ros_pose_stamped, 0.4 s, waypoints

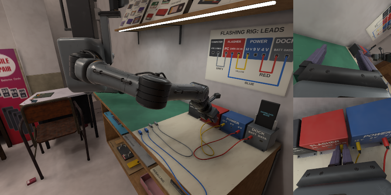R 680 -174 53, 60 31 -74, 47 -89 0, 10. L 409 257 104, 98 -19 -7, -13 -87 47, 94. Base. Camera 255 -880 478, 6 93 -36, 100 -8 -3
right_pose: {position: {x: 0.6800, y: -0.1745, z: 0.0529}, orientation: {x: -0.904, y: -0.224, z: -0.353, w: 0.085}}
right_gripper: {position: 0.0105}
left_pose: {position: {x: 0.4091, y: 0.2575, z: 0.1037}, orientation: {x: 0.724, y: 0.113, z: 0.641, w: 0.228}}
left_gripper: {position: 0.0940}
base: {forward: 0.0000, left: 0.0000, turn_left: 0.000}

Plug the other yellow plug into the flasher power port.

right_pose: {position: {x: 0.6767, y: -0.1760, z: 0.0516}, orientation: {x: -0.901, y: -0.223, z: -0.361, w: 0.088}}
right_gripper: {position: 0.0000}
left_pose: {position: {x: 0.4106, y: 0.2582, z: 0.1043}, orientation: {x: 0.723, y: 0.112, z: 0.642, w: 0.228}}
